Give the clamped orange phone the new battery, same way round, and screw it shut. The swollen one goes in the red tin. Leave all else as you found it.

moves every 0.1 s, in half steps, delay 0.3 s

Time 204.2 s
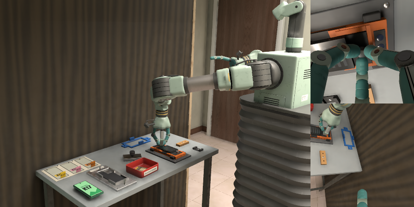C514 R586566679408532479473487596142t500418647i571541647m429541647e691594699 L509653635499600501422499562007t500512646i511494646m490494645e510568569

L502496498500644500500t500491496i489506494m511506494e503508506
L502496498500604500500t500497499i496502498m504502498
L502494498500560502500t500501500i501500500m499500500
L502492500t500502500i502499500m498499500
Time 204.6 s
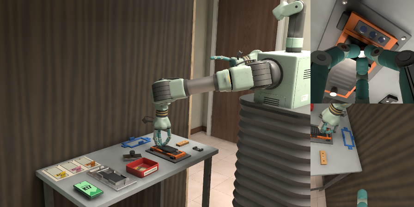C514 R586566679408532479473487596142t500418647i571541647m429541647e691594699 L509653635500600501493499600008t500512646i511494646m490494645e510570568

L502490498500500500500t500503500i503499500m497498500
L502490500500456500500i503499500
L502492498500410500500t500503500i502498500
L502496500500374500500i502498500m498499500
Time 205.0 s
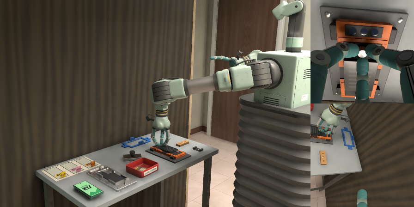C514 R586566679408532479473487595142t500418647i571541647m429541647e691594699 L509652635500600501518499598012t500514646i513493646m488493646e510570568

L502496500500358500500t500502500
L502498500500352500500
L502496498500350500500t500501500m499499500
L502498498502350500500m499499501
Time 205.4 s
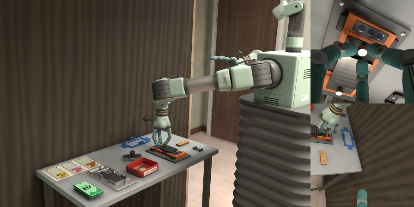C514 R586566679408532479473487595142t500418647i571541647m429541647e691594699 L509652635500600501463499593018t500517646i515491646m485492646e510568569

L502498498502348500500e500486510
L502496498502348500500
L502496498500348498500
L502496500500350498500
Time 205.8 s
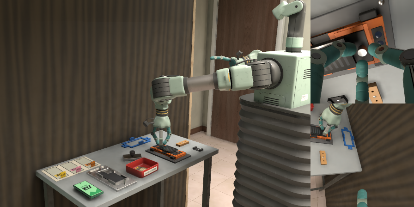C514 R586566679408532479473487596142t500418647i571541647m429541647e691594699 L509652635499600501411499545020t500518646i516491646m484491646e510567569

L502496500500350498500e501482520
L502498500500350500500
L502498498500350500500
L502496500500350500500
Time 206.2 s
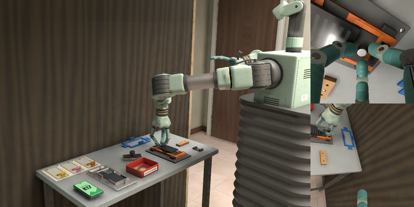C514 R586566679408532479473487595142t500418647i571541647m429541647e691594699 L509652635499600500406499465020t500518646i516491646m484491647e510565570

L502496498500350500500
L502498498500348500500
L502498498502348500500
L502500498502348500500e502484514
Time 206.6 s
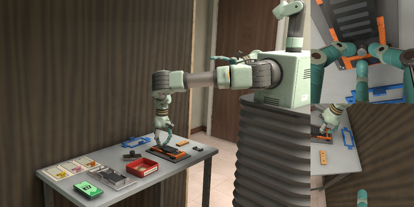C514 R586566679408532479473487596142t500418647i571541647m429541647e691594699 L509652635499600499472499404020t500518646i516491646m484491647e509561572

L502498500502350500500
L502500498500350498500
L502500498500358498500
L502500498500396500500
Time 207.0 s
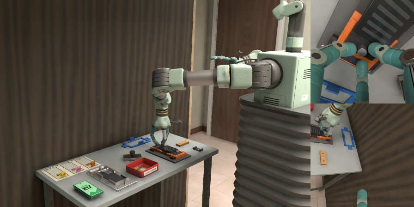C514 R586566679408532479473487595142t500418647i571541647m429541647e691594699 L509652635499600500552500415020t500518646i516491646m484491647e509558574

L502500500500440500500t500501501
hold
hold
Lt500502501
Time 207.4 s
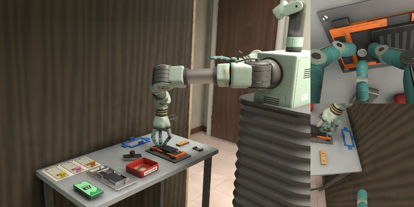C514 R586566679408532479473487595142t500418647i571541647m429541647e691594699 L509652635500600499592500460020t500518646i516491646m484491647e510556575

hold
L502502498t500496501i497502501m505503500
L502504498
L502506498t500495500i496502500m505503500
Lt500499499i498501499m502501499
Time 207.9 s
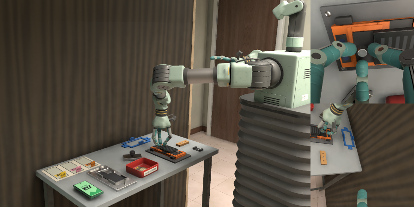C514 R586566679408532479473487596142t500418647i571541647m429541647e691594699 L509652635500600499594499466020t500517646i516491646m484491647e510556575

L502502498500526500500t500494497i491505495m509505495
L502500498500570502500t500486493i482510489m518510488e501512504
L502500498500612502500t500479488i475514482m526515481
L502500498500638502500
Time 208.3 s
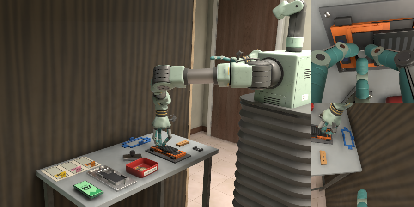C514 R586566679408532479473487596142t500418647i571541647m429541647e691594699 L509653635500600499594499466011t500513646i512493647m488493647e510557576

L502500498500648500500
L502502498500650500500t500485492i484510489m520510487e502520498
L501504496500652500500t500488493i482510488m519510487
L501504496500652500500t500487493i481510487m520510486
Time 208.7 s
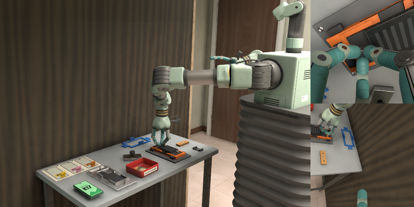C514 R586566679408532479473487595142t500418647i571541647m429541647e691595699 L509653635499600499568500427004t500510645i508495644m490495645e510558575

L501504496500652502500t500486492i480511486m521511485
L501506496500652502500t500485491i479511485m522511484
L501506496500652502500
L500506498500652502500t500487492i481511486m520511485e503522495
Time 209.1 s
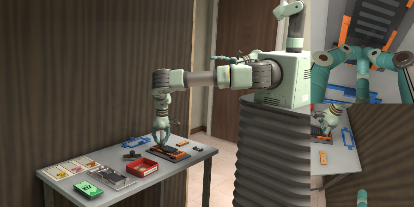C514 R586566679408532479473487595142t500418647i571541647m429541647e691594699 L509652636499600500483500401001t500507644i508496644m492496645e509561572

L500506498500654502500i482510487m520510486
L500506498500654502500m519510486
L500506498500652502500t500488493m519510487
L500504498500652502500m518510487
